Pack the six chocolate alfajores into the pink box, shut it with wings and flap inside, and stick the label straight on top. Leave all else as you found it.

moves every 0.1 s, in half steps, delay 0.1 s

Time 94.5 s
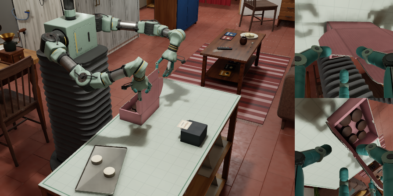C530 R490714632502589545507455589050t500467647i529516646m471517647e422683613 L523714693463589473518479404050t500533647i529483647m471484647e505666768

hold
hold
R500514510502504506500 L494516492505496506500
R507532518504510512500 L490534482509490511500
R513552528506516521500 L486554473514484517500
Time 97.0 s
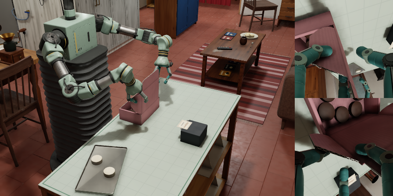C530 R490725638534587536589457517049t500467646i528514647m471517647e405697607 L518725690489587452598502481048t500533647i529486646m473483647e500686783

R490500519511550488500t500499501i498505500e461540503 L479500499484450503500
R491500520513546487500i499505500e465542508 L479498496483452501500i498494501
R492500519511542488500e469540510 L479498496483458501500m497502500
R494498515510534490500t500498501i501505500 L483498495486468501500i499493501
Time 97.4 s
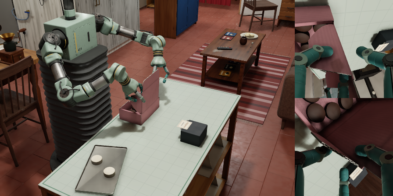C530 R489725641550582529587451489048t500468647i526516646m471517647e396703606 L515725690504582443600502509047t500533647i527486646m473485646e496694790

R496498511506524492500 L486498496490478503500i500493501m496501500
Rt500498501 L490500498494486502500i500493501
Rt500498500i502504500 Lm497500500
Ri502503501 Li500494501
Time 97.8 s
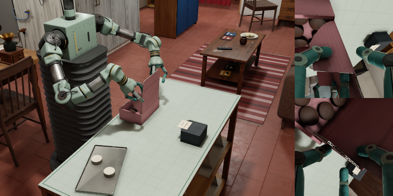C530 R488725642555579526583449479050t500467647i527518646m471517647e394706607 L514725690509579440598503519049t500533647i527483647m470485646e494697791

R500498503502502499500 L496498498i501495500m498500500
Ri502502501 Lm499499500
hold
R498494504t500504500i498498500m504498500 L497496500t500503500i503496500m498497500
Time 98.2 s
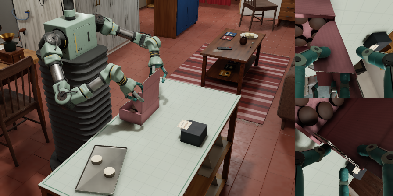C530 R488725642556579526583448478051t500466647i528518647m471517647e394706607 L514725690509579440598503520052t500533647i529481647m469484646e494697791

R493476504t500505500i496497500m504497500 L493478504i503496500m499498500
R487454506t500506500m505497500 L489456509
R478424508498502504500t500506500i496497500m504498500 L485430523500504500500i501498500
R469404515498504510500t500504499i497498499m503498499 L487418534501510504500
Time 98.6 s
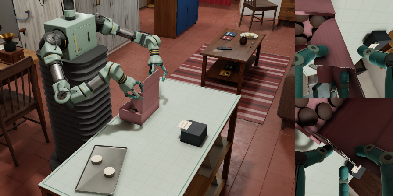C530 R488721642556579526583449478042t500470647i525515647m476514647e394705606 L514721690509579440598503519058t500536647i533479647m468482646e495696792

R466400543497512518500t500507497i493495497m508495497 L509440552504518512500i499500500
R471404572496520527500t500502499i499499500m501500500 L536476561509524521500
R494408585495526532500m499501501 L568510540513526528500i499503500
R523406582495530535500e626362531 L586526507512526531500i499503500
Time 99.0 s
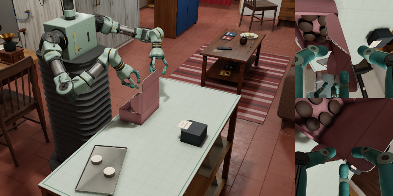C530 R483705651548585520586458472033t500475646i522513646m479512646e404686601 L517714699496582443599511509057t500536647i532479647m468482646e497687795

R558416569495532535500t500499501 L580526481510522528500
R583432554495532535500 L561520471509518521500
R586456539496526529500 L537512475
R572474529496520524500 L516504487504506505500
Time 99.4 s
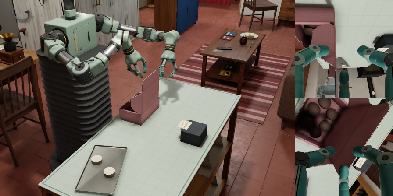C530 R492695659535593512587472460036t500474647i522513646m478513647e420670608 L527718696480583448597524500056t500536647i532481647m468482646e500684786

R545488517499512514500 L503498495501502502500
R522494511
hold
L496498498
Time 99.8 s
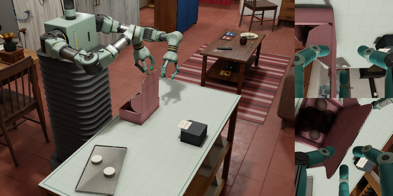C530 R499693662528596509586479454036t500474647i522513646m478513647e430661616 L529718695477583449597525498056t500536647i532482647m468482646e501682782

hold
hold
hold
hold
R503510500t500505500i496498500m504497500
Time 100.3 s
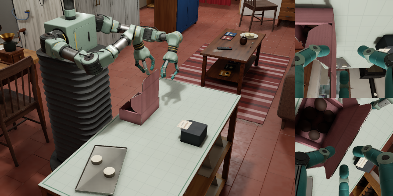C530 R500693662528596509586479454036t500474647i522513646m478513647e430661617 L529719695477583449597525498056t500536647i532482647m468482646e501682782

R507524499
R513536500500502500500t500505500i496498500m504497500
R516542500t500501500i500499500m501499500
R514542501t500504498i495497498m505497498e508544516
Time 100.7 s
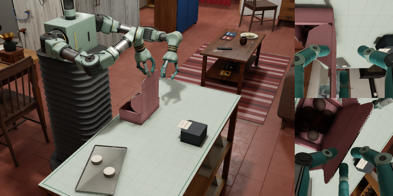C530 R501697662528596509586479454026t500479647i519511646m482510647e431663617 L529719695477583449597525498056t500536647i532482647m468482646e501682782

R510536502t500502500i498498500m502499500
R504524502t500503499i497498499m503498499
Rt500505498i495497497m506497497
Rt500499501i500500501m499501501
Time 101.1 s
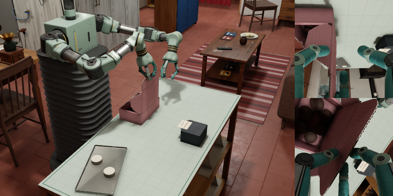C530 R503703662528596509586479453018t500483645i515508645m486508645e432669619 L529719695477583449597525498056t500536647i532482647m468482646e501682782

hold
R497498500
hold
hold
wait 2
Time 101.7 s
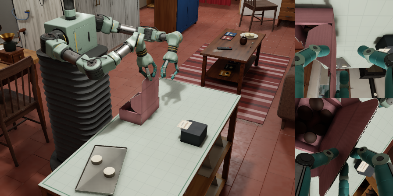C530 R503703662528596509586479453022t500481647i516509647m484509647e432670620 L529718695477583449597525498056t500536647i532482647m468482646e501682782

R496498498
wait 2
Rt500506500i495497500m505497500
hold
R497496500t500506500i495497500m505497500
Rt500506500i495497500m506497500
Rt500506500i495497500m505497500
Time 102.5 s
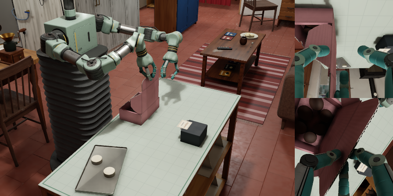C530 R503703662528596509586479453012t500486647i512507647m488507647e432670619 L529719695477583449597525498056t500536647i532482647m468482646e501682782

Rt500501499i495497499m506497499
Ri494496499m502499499
Rt500506497i496497497m504497497
Rt500511496i493495495m507495495
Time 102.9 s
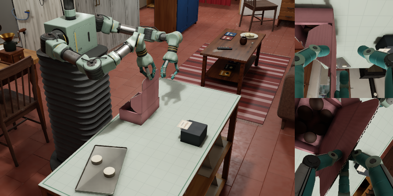C530 R504703662528596509586479453005t500488647i508505647m493505647e432670619 L529719695477583449597525498056t500536647i532482647m468482646e501682782

Rt500514494i487492491m513492492
R493496501497500497500t500514494i486491491m514491491
R490496503494500489500
R482496507488500479500
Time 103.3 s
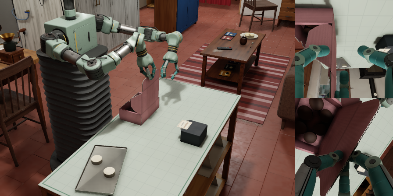C530 R504703662528596509586479453001t500491647i506505646m494505646e432670619 L529719695477583449597525498056t500536647i532482647m468482646e501682782

R475496510483500467500
R472498513478500461500
R472500513477500456500e475544485
R472502513476500455500i488490491e477550491
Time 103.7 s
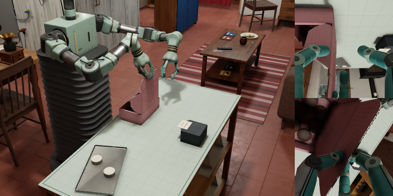C530 R501703664544590500581461456001t500491647i506506647m494505646e428674616 L529718695477583449597525498056t500536647i532482647m468482646e501682782

R472504513475500453500e477556493
R469508515475500453500e477560498
R464512516475500453500
R461518519476500452500i489488491
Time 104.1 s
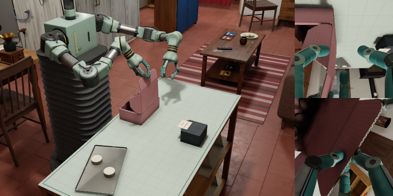C530 R497704665564576488568437463002t500491647i506507647m494506647e425682615 L529718695477583449597525498056t500536647i532482647m468482646e501682782

R460524520475500453500
R460538520475500453500
R458554521476500455500
R461568519481500464500
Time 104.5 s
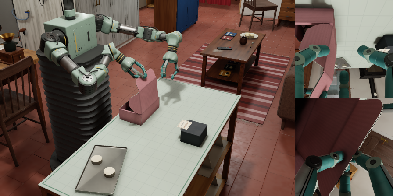C530 R492706668581555480549417473002t500493646i506508647m495507646e420694617 L528718695477583449597525498056t500536647i532482647m468482646e501682781

R470576514489498480500
R481566508e474536503
Rt500510494i487490491
R494528502500500503500t500512493i487489491
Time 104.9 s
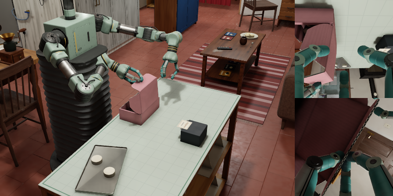C530 R488714670587543477538410478002t500492647i507507646m496508646e416702619 L528718695477583449597525498056t500536647i532482647m468482646e501682781

hold
Rm510488492
hold
hold
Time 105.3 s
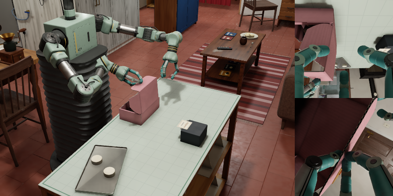C530 R488716670588542476537410478003t500491648i507507647m496508646e415703619 L528718695477583449597525498056t500536647i532482647m468482646e501682781

R497510500501500507500t500507496i493494496m505493496
R494510502502500509500t500499500i500499500m501500500
R491510505504500512500t500498500i501500500m499500500
R484506508507498515500t500497500i502501500m497501500
R471502516511500522500t500496500i503500499m496500500
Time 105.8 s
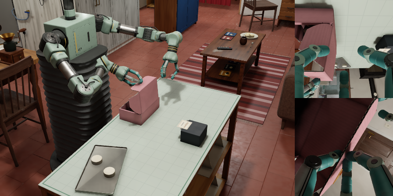C530 R487717671587544477539411478007t500489648i508509647m496510646e415704619 L529719695477583449597525498056t500536647i532482647m468482646e501682781

R456498523514500530500t500493499i507501499m491501500e511510520
R453490525516504539500t500486499i516505499m482506500e527506533
R456480523514506543500t500480499i525510499m472510500e546478527
R468464521514504545500t500483500i526511498m471510499e563430511
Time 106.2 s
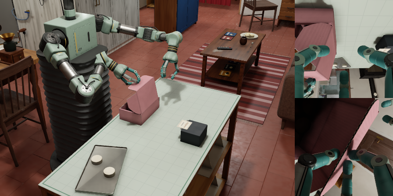C530 R482717674580556480550418472022t500481647i515512646m489515645e416706622 L529718695477583449597525498056t500536647i532482647m468482646e501682781

R477448513513496544500i511505500m475506498e563384485
R482428484514488540500i500500501m483501499e528378449
R483414447518480535500m490496499e479408424
R485410412521476526500m497494501e435452414
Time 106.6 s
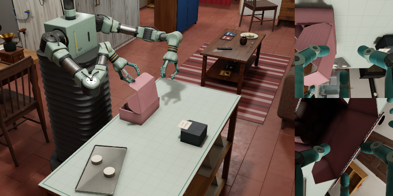C530 R478711676565574485568434467067t500464647i535520646m459525644e425692621 L529719695477583449597525498056t500536647i532482647m468482646e501682781

R489414388525472521500m502494501e412488417
R499434375527468517500m510497502e404520433
R511462367527464517500m512498502e412536453
R526496368528464516500m510499501e430554477
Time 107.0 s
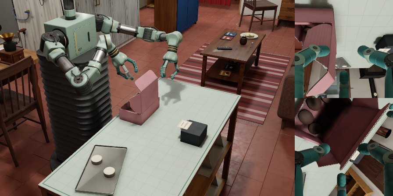C530 R476699661555584503580448470063t500464647i532518647m458519645e414686608 L528718695478583449597525498056t500536647i532482647m468482646e501682781

R539526370528464516500e453560499
R549556383529464513500m503500500e482562520
R555576396529464513500m502500500e509552534
R556588413524466511500e528542541
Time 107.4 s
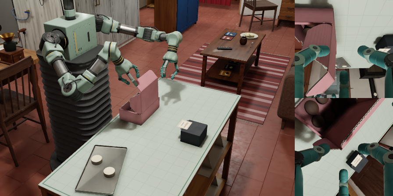C530 R482701641544586526590460480057t500464647i532518647m468518646e405694605 L529718695478583449597525498056t500536647i532482647m468482646e501682781

R551590430522470511500e543526543
R539576450516478507500e542516538
R526554469509486505500
R515530483504492502500
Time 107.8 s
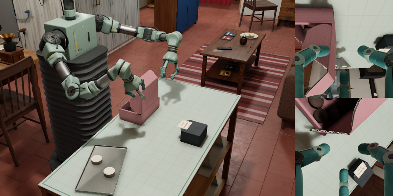C530 R490716629532583545595469491056t500464647i532518647m469518646e410699612 L529719695477583449597525498056t500536647i532482647m468482646e501682782

hold
hold
hold
hold
